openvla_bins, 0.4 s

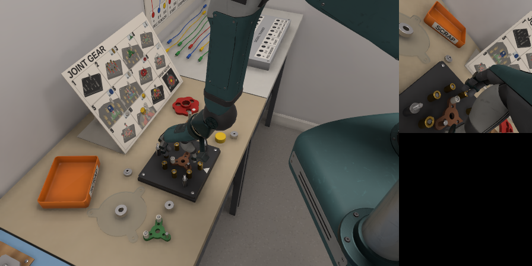R -55 62 856, 5 61 79, -92 -29 28, 68, tips 15 5 125, 24 88 125, 6 88 125. Base. Camera 733, 1 -70 -72

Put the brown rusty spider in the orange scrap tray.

128 128 128 128 128 128 180 128 128 128 128 128 128 128 128 128 128 128 128
